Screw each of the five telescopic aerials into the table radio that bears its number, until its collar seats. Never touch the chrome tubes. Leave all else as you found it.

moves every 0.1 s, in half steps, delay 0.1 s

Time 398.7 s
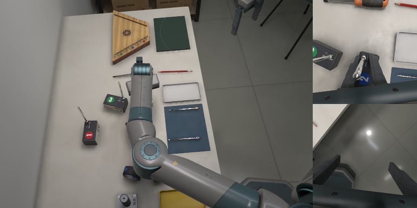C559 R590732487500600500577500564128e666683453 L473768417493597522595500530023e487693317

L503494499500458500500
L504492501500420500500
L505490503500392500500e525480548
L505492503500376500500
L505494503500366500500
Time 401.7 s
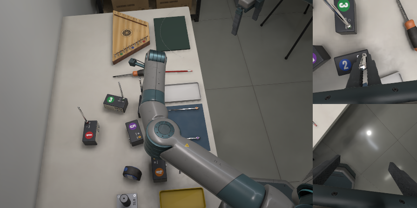C559 R590732487500600500577500564128e666683453 L474767418477597506527500596010e494690329

L496508495500630500500
L496508495500624500500
L498508496500596500500
L499508497501558498500
hold
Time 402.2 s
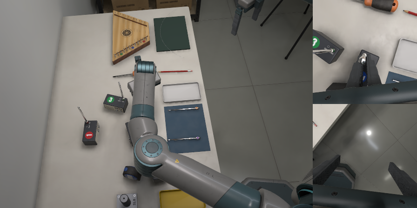C559 R590732487500600500577500564128e666683453 L473767417491597522593500537010e487693317

L503506499500510500500
hold
hold
L504506498499502497513
hold
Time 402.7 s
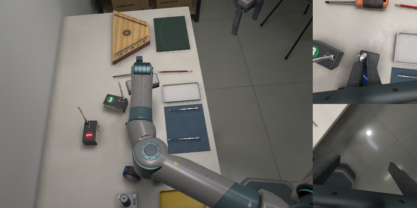C559 R590732487500600500577500564128e666683453 L473767417492597523595501530010e487693317

hold
L501498498500500500500
L502496497500488500500
L501494498500452500500e510488521
L503492499500416500500
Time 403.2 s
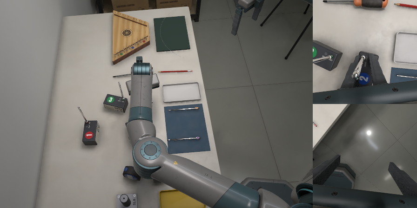C559 R590732487500600500577500564128e666683453 L473768417493597522595500531023e487694317

L504490501500390500500
L506492502499376502500e535482559
L505494503499366502500e545490573
L502496504499358502500
L502498504501350503500e565504594
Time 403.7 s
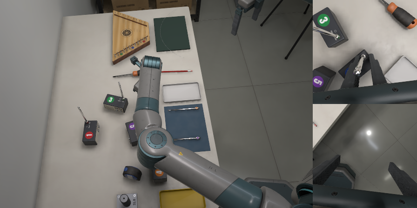C559 R590732487500600500577500564128e666683453 L474767418480597509542500591023e494689328

L501498503501346503500
L501498503499354502500
L501496503499372502500
L500498500499390502500
L501498498501410503500
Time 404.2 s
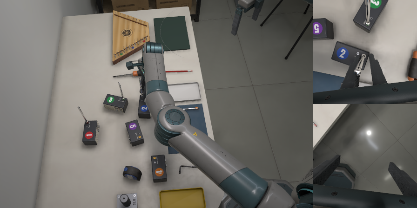C559 R590732487500600500577500564128e666682453 L473766419480597489452500588023e505692343

L502498494501440503500
hold
L502498494
L502498494500498500477
L502498494500500500500
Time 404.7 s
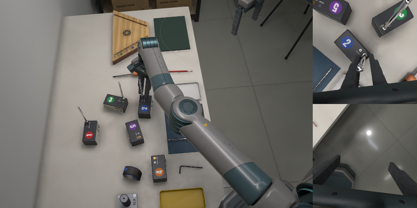C559 R590732487500600500577500564128e666682453 L473766419486597482421500561023e515695352

hold
L502498494
L502500494500508500500
L502504494500532500500
Re491504499 L503506492500562500500e452486456
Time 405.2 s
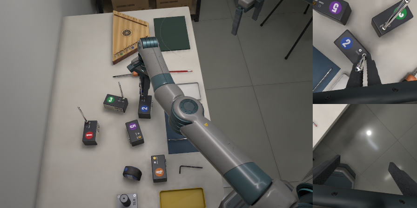C559 R590732487500600500577500564128e666682453 L473766419485597482422500563009e515695352

L503508492501594498500e434480437
L501508491501614498500e428476421
L501508491501628498500
L501508491501634498500
L501508491501638498500
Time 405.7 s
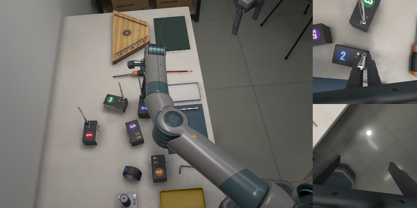C559 R590732487500600500577500564128e666683453 L474766418476597498490500600010e499690336

L498508492501640498500e445508425
L497508493499640497500e456508430
L497508493500638500500
L496508495500632500500
L496508495500624500500
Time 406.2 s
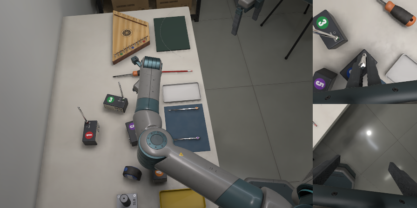C559 R590732487500600500577500564128e666683453 L473767417485597518576500565010e489690320

L498508496501590498500
hold
L503508499500522500500
L503508499
hold
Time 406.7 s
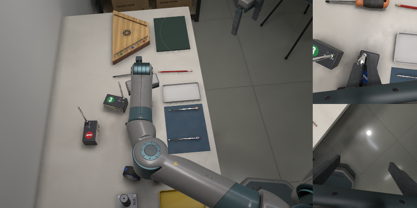C559 R590732486500600500577500564128e666683453 L473767417493597523595500531010e487693317

hold
hold
L503508499500500500513
hold
hold
hold
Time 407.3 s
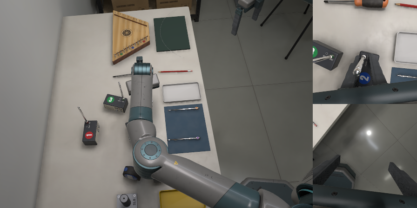C559 R590732487500600500577500564128e666683453 L473768417493597522595500530023e487693317

L502494497501482498500
L504492498501446498500e511484524
L504490501500410500500e519480539
L505490503500386500500e528482552
L505492503500374500500e535488562
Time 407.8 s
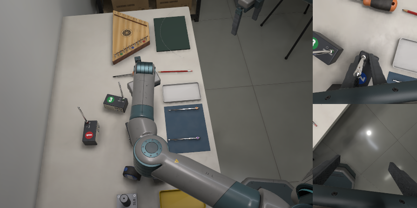C559 R590732487500600500577500564128e666683453 L473767417487597519581500558023e489690321

L503496502500364500500e545494576
L502496504499356502500
L502498504499348502500
L502498504499346502500e581518605
L502498504501360503500
